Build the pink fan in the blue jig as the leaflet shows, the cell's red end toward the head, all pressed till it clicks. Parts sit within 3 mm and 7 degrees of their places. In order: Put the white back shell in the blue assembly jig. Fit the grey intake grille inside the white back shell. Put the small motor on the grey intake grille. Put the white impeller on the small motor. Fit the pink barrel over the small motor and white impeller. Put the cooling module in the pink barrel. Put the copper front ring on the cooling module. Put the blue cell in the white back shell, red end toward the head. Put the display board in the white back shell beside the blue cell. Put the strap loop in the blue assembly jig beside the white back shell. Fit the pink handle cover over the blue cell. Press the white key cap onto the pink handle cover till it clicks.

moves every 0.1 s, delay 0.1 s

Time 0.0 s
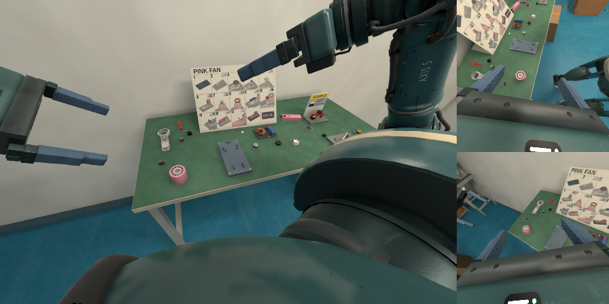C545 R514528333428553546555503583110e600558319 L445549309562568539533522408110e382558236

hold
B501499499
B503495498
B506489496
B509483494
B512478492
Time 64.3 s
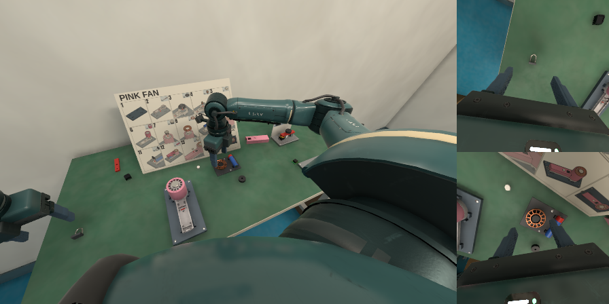C545 R493614353500600500545500589066e567560340 L392603287492599515587500550078e375561208

R500502502
hold
hold
hold
R500510499
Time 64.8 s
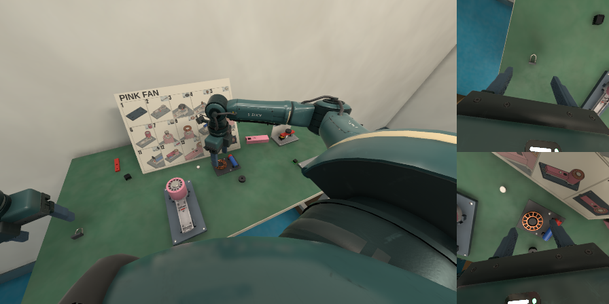C545 R493615354500600500545500589066e566560340 L392603287492599515587500550078e375561208

R500519499501500500500
R501522499
R501519500
R500511500
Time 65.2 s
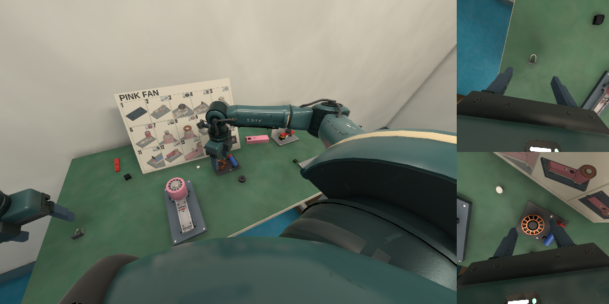C545 R493621354500600501545499589066e566563339 L392603287492599515587500550078e375561208

hold
R500500500
hold
R500500500500500501460
R500500500500500501460
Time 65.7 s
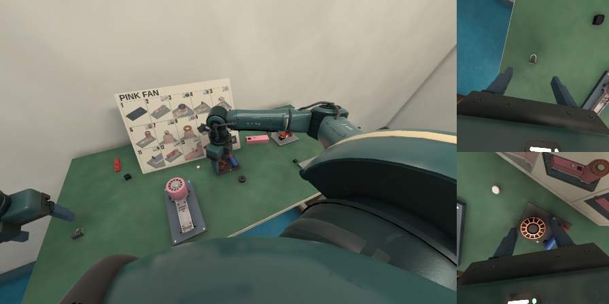C545 R493624354500600501545499589066e566564339 L392603287492599515587500550078e375561208

R500500500500500500460
R500500500500500500460
R500500500500500500460
R501500500500500500490
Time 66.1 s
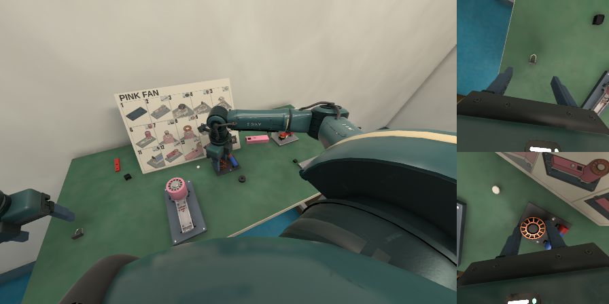C545 R493624354499600501545500589048e567564339 L392603287492599515587500550078e375561208

R500500500500500500490
R500500500500500500490
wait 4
R499485499
R496471497
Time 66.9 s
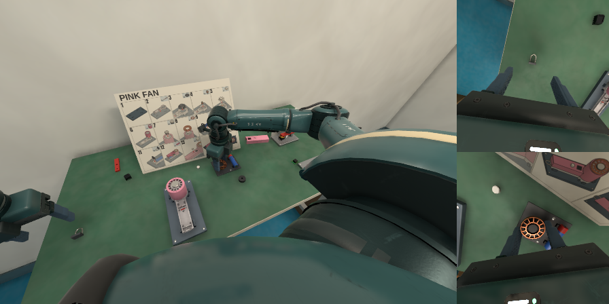C545 R493624354500600500545500589048e567563339 L392603287492599515587500550078e375561208

R487464490502502501500
R477466481503503503500
R469475474506504506500
R465484470508505508500
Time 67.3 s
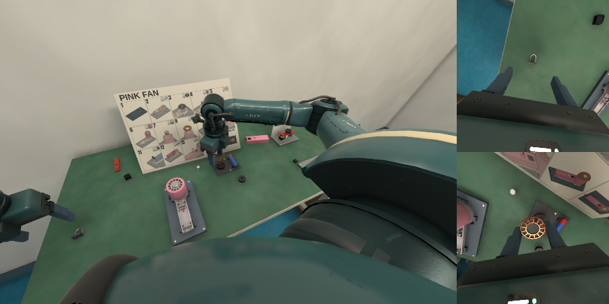C545 R487609348496600504547498588048e562560341 L392603287492599515587500550078e375561208

R463490468506505507500e473502505
R464493467501505504500
R466496466494505498500
R469496466491505493500
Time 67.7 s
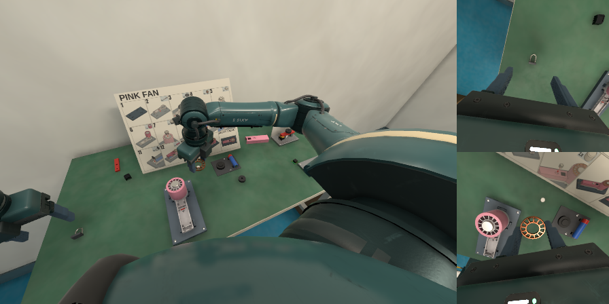C545 R473606337490599511553496584048e552561342 L392603287492599515587500550078e375561208

R473497469492504492500
R478499475494503494500
R484503483497502497500
R490506489499501499500
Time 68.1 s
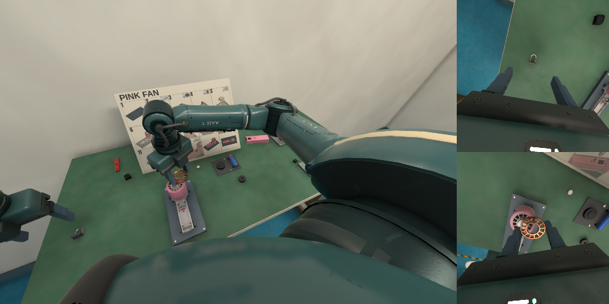C545 R462605324499600501558500581048e534563342 L392603287492599515587500550078e375561208

R495505495
hold
hold
hold
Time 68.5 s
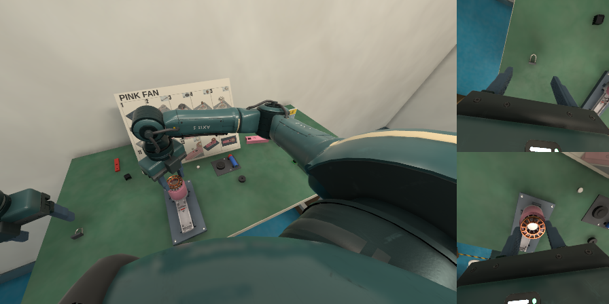C545 R459606321500600500559500581048e530564341 L392603287492599515587500550078e375561208

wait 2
R499501500
R499503500
R499505500
R500506500
R500506500
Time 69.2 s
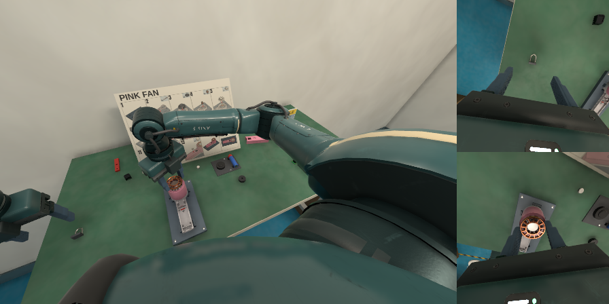C545 R459608322500600500559500581048e530564341 L392603287492599515587500550078e375561208

R500505500
R500505500
R500505500
R501506500
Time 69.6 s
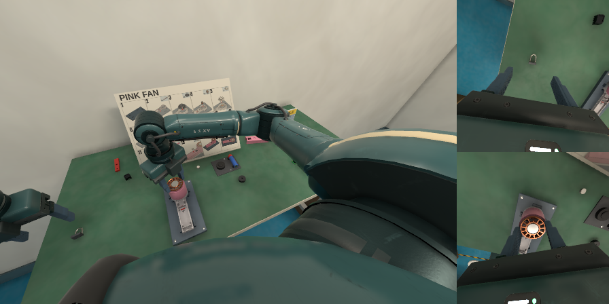C545 R459609322500600500559500581048e530565341 L392603287492599515587500550078e375561208

R501509500
R501511500
R500500501
hold
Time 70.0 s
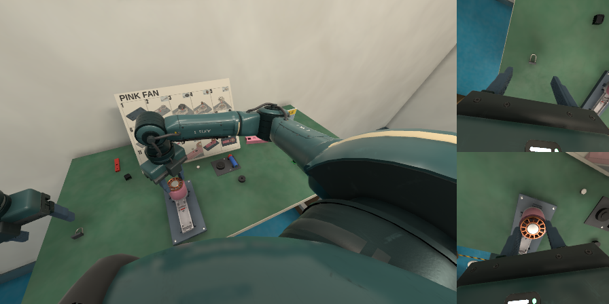C545 R458610322500600500559500581048e530565341 L392603287492599515587500550078e374561208

hold
R500500499
hold
hold
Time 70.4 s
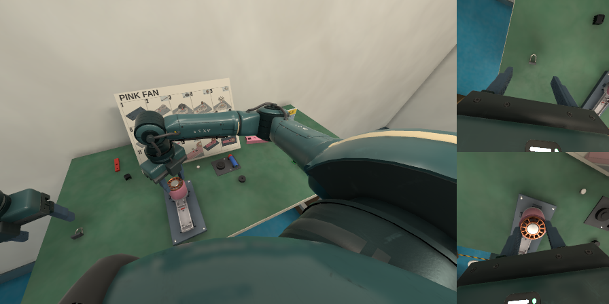C545 R458609322500600500559500581048e530565340 L392603287492599515587500550078e375561208

R501499500500500500518
hold
R500498500
R501497501500501500500
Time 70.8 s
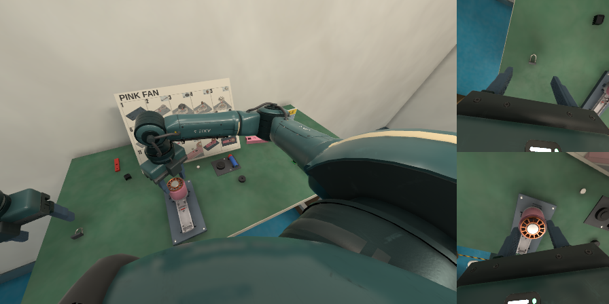C545 R459609322500600500559500581065e530565341 L392603287492599515587500550078e375561208

R508492506501503502500
R516487512503505504500
R524488518505508508500
R529493522508510510500
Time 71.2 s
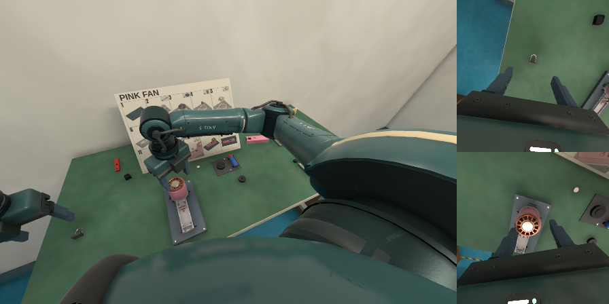C545 R463605325496600503563500577066e539563342 L392603287492599515587500550078e375561208

R532498525509511511500
R534500527509511510500
R539501528507512507500
R542501529505513504500
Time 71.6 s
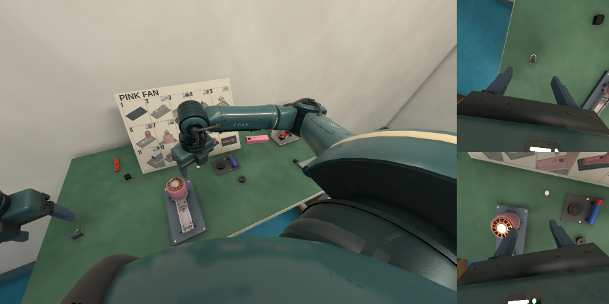C545 R475604334484597516574501568066e556563341 L392603287492599515587500550078e375561208

R545502529502513501500
R546503529501513499500
R544505530501513499500
R540508529502513500500
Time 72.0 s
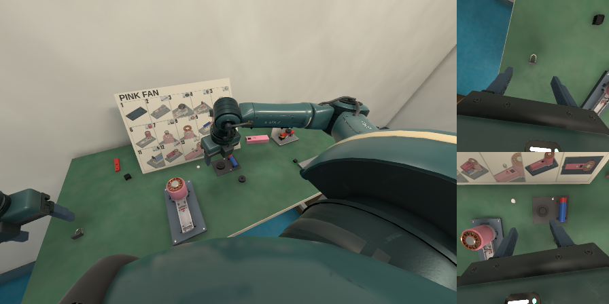C545 R496605347485596524586501551066e581558334 L392603287492599515587500550078e375561208

R529515525503510501500
R517521519503506501500
R507521513
R501517508501501500500
